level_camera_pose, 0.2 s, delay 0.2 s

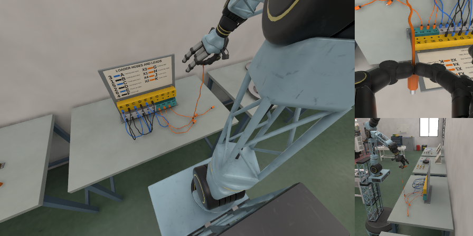R 134 378 668, -28 92 27, -92 -17 -36, 0, tips 0 -12 159, 30 94 176, 0 9 162, -30 94 176. Base. Camera 915, 0 78 62, 100 0 0
R534595417472592527408483464000t500500500i500500500m500500500r500500500 B500500500

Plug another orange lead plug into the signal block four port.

R534594417t500511493m500481488
